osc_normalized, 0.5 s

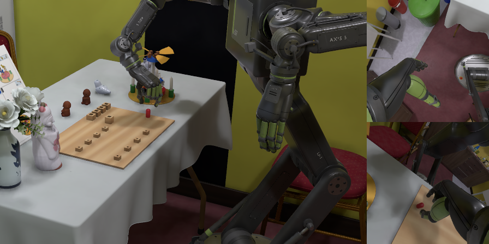R 312 -294 807, 0 0 -100, -82 58 0, 25, tips 15 19 124, 15 75 125, 6 44 74, -10 40 66, -21 39 60. L 141 430 1029, -47 -32 -83, -68 -47 57, 96, tips 15 12 123, 21 -106 124, 4 -106 125, -13 -107 122, -28 -104 102. Base. Camera 721 1685 1635, -24 -88 -41, -97 24 6

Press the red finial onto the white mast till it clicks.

[0.009, 0.006, -0.157, 0.013, 0.001, 0.000, 0.65, 0.000, 0.041, 0.000, 0.001, -0.040, 0.001, 0.000, 0.000, 0.000, 0.000, 0.000, 0.000, 0.000, 0.000, 0.000, 0.000, 0.000, 0.000, 0.000, 0.000, 0.000, -1.00, 0.000, 0.000, 0.000, 0.000, 0.000, 0.000, 0.000, 0.000, 0.000, 0.000, 0.000, 0.000, 0.000, 0.000, 0.000, 0.000, 0.000, 0.000]
